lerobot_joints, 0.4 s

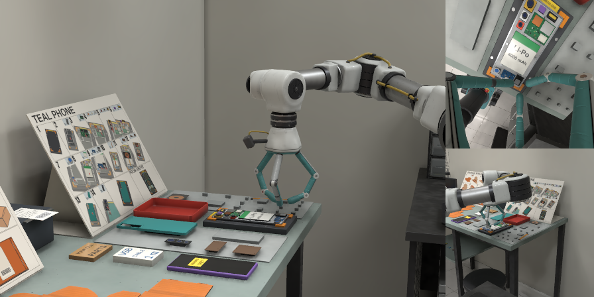R joints 120 53 -102 113 -80 89 -31, 492 -172 23, 0 0 -100, -1 -100 0, 27, tips 0 -20 168, 17 10 168, -17 10 168. Torso joints 186. Base. Camera 153 1343 476, 30 -93 -19, -95 -30 0
{"j1.pos": 120.4, "j2.pos": 52.7, "j3.pos": -101.6, "j4.pos": 112.8, "j5.pos": -79.6, "j6.pos": 88.5, "j7.pos": -30.7, "grip.pos": 15, "thumb_x.pos": 0.0, "thumb_y.pos": -19.7, "thumb_z.pos": 167.8, "index_x.pos": 16.9, "index_y.pos": 10.1, "index_z.pos": 167.7, "middle_x.pos": -17.2, "middle_y.pos": 10.0, "middle_z.pos": 168.0, "t1.pos": 186.4, "forward.pos": 0.0, "left.pos": 0.0, "turn_left.pos": 0.0}

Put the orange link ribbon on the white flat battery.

{"j1.pos": 122.6, "j2.pos": 52.4, "j3.pos": -99.5, "j4.pos": 111.7, "j5.pos": -76.8, "j6.pos": 91.7, "j7.pos": -31.0, "grip.pos": 15, "thumb_x.pos": 0.0, "thumb_y.pos": -19.8, "thumb_z.pos": 167.9, "index_x.pos": 16.7, "index_y.pos": 10.2, "index_z.pos": 167.7, "middle_x.pos": -17.6, "middle_y.pos": 10.5, "middle_z.pos": 168.1, "t1.pos": 186.4, "forward.pos": -0.1, "left.pos": 0.2, "turn_left.pos": 0.0}
